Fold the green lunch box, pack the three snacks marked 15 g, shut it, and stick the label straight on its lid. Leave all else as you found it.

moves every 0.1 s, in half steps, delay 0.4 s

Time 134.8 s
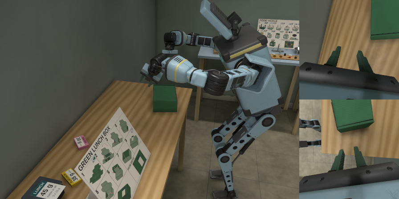C530 R531679689499597475400499501028e582649755 L488656574458570558577561482046e577631505

L487458452516512524500
L492480474509506512500
hold
L499500502
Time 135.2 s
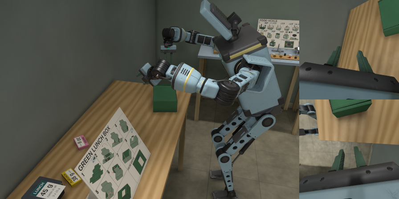C530 R530677694500598483400500501028e582647755 L484644559452550572559580485046e583636499

hold
hold
B500501500
B501503500
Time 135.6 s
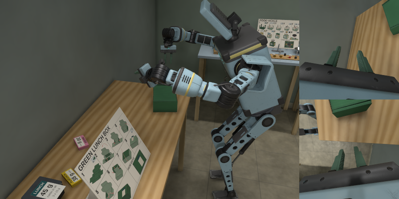C530 R530677694500598483400500501028e582647755 L483640554451542576551585487046e583638499

B503506500
B504509500
B504511500
B505513500
B506515500
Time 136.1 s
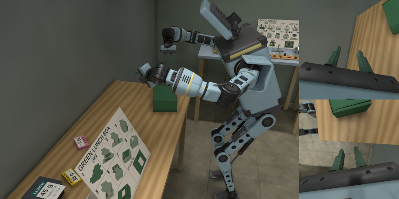C530 R529677693500598482400500501028e581647754 L482640553451542576551585487046e583638498

B507517500
B508519500
B509522500
R500500500 B509524500
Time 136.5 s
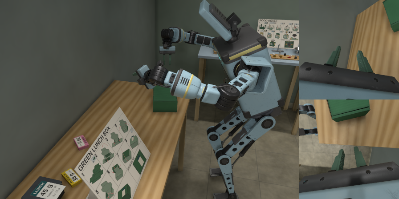C530 R527677687500598482400500501028e579647748 L480640547451542576551585487046e580637492

B510526500
B511528500
B512529500
B512531501
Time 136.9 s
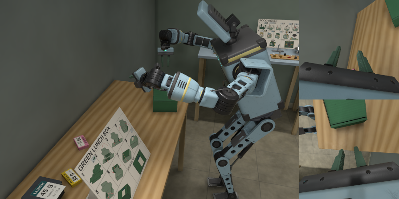C530 R523678677500598483400500501028e575647739 L475640537451542576551585487046e576637483

B513532501
B513534500
B514535500
B515536500
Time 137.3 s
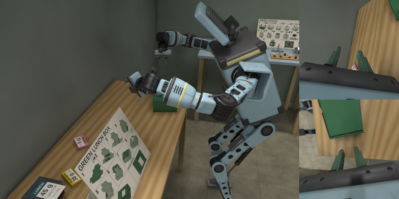C530 R518678666500598482400500500028e569647727 L470640526451542576551585487046e571638471

B515537500
B515539500
B515539500
B516540500
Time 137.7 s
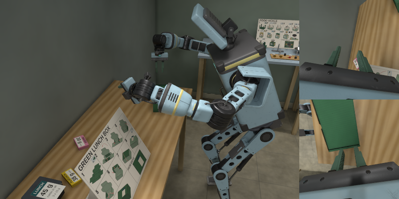C530 R511677651500598483400500500028e563647712 L464640511451542576551585487046e565637456

B516540500
B516541500
B516541501
B516541501
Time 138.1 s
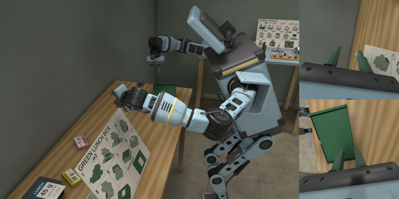C530 R504677635500598483400500500028e556647696 L457640495451542576551585487046e557638440

B516540500
B517540500
B517540500
B516540500
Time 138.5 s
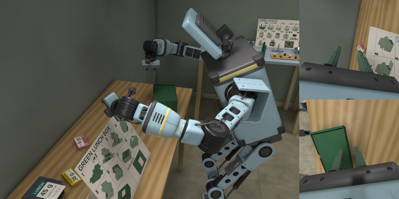C530 R495677615500598483400500500028e548647678 L449640475451542576551585487046e550637422

B515540500
B515539500
B515537500
B515536500
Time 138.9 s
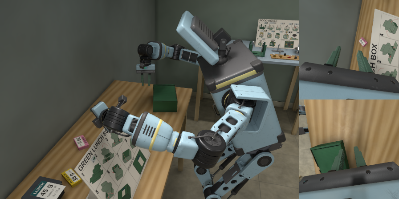C530 R488678598500598483400500500028e540647661 L441640458451542576552585487046e542638405

B514535501
B513534500
B513533500
B512531500
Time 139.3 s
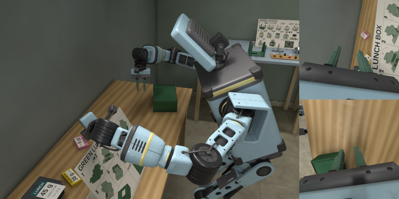C530 R482678584500598483400500500028e533647645 L435640444451542576552585487046e536638389

B512529500
B511527500
B510526500
B509524501
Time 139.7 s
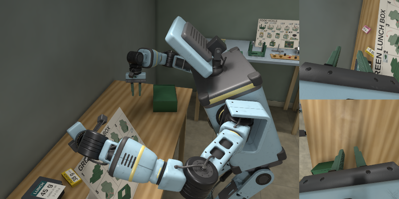C530 R475678568500598483400500500028e527647631 L428640428451542576552585487046e530637375

B509522500
B508520500
B507517500
B506515500
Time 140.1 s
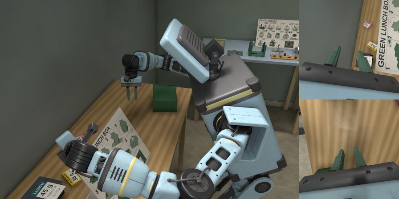C530 R471678559500598483400500500028e522647620 L424640418450542576552585487046e525638364

B505513500
B504511500
B503508500
B503506500
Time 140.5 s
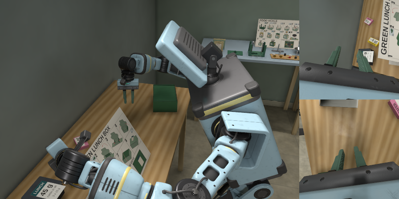C530 R467678551500598483400500500028e519647612 L421640410450542576552585487046e522638356

hold
hold
hold
hold
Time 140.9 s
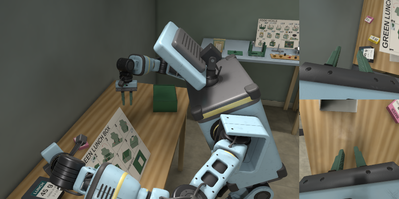C530 R466677547500598483400500500028e517647609 L419640407450542576552585487046e520638353

hold
hold
L492536497
L484576495
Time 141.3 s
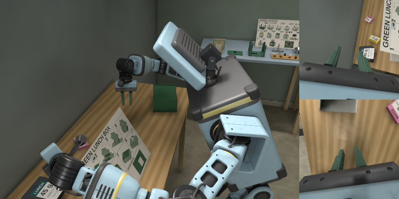C530 R466677548500598483400500500028e517647609 L419640407450542576551585487046e520638352

L479606496
L479614499500502500500e490544508
L485622505e493542507
L489620510e492546509
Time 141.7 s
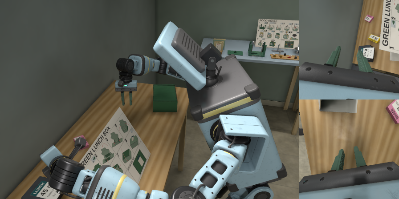C530 R466678548500598483400500500028e517647609 L418648407451542576552585487046e519641353

L492618514500500500500e493550512
L493604512e493552515
L495588511e492550516
L496566510e495544516
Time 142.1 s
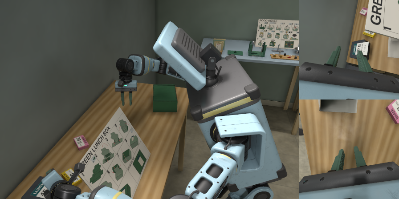C530 R466678547500598483400500500028e517647609 L414674408452542577552584486046e517651354

L499536506
L500512500500500500500
hold
hold
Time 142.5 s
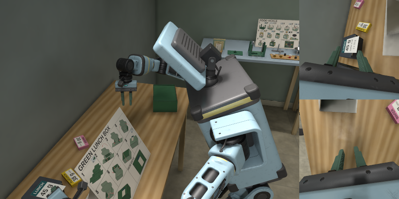C530 R466677547500598483400500500028e517647609 L413692410451542577551585486046e516661358

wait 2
L489520517502502508500
L478540531505502515497e487550529
L471548543505502515500e483564543
L468540544503500514500e479554548
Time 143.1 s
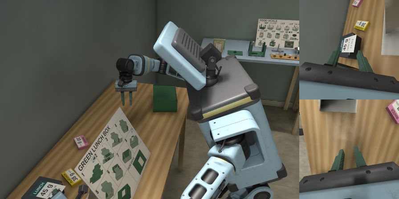C530 R466678547500598483400500500028e517647609 L413694410451542577551585486046e516662358

L472524541503500511500e476530542
L477510533e478510531
L486502519e485502517
Le494500506
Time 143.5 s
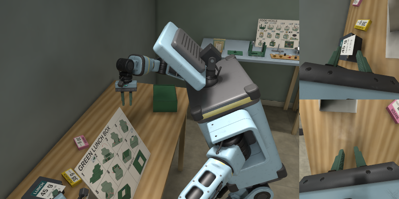C530 R466678547500598483400500500028e517647609 L409702417449535579543589488043e512673366

hold
L501498498500500500460
L500500500500500500460
L500500500500500500463
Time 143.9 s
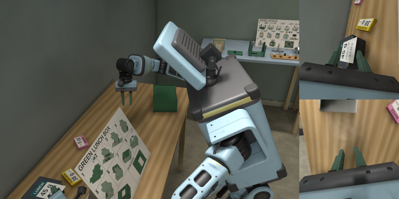C530 R466678548500598483400500500028e517647609 L405704423448533579540591489043e509675371

hold
hold
hold
hold
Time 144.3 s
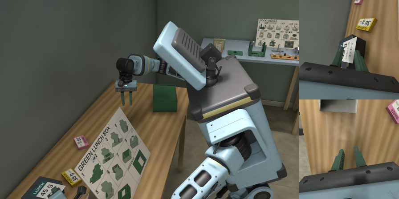C530 R466678547500598483400500500028e517647609 L405704423448533579540591489016e509674371

hold
hold
L512466489
L525428475
L536400454498500499500
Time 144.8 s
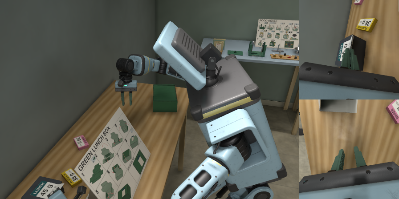C530 R466678547500598483400500500028e517647609 L405704423448533579540591489000e509674371

L537394448e536446442
L536392445e535444447
L536392449e535448456
L530384460e524448468
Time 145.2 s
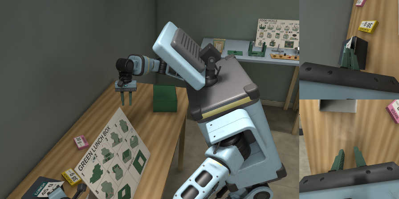C530 R466678548500598482400500500028e517647609 L408694419448533579540591489000e514669363

L520380472e511452483
L508380486e496452495
L502386497e486454503
L499404502e486462508
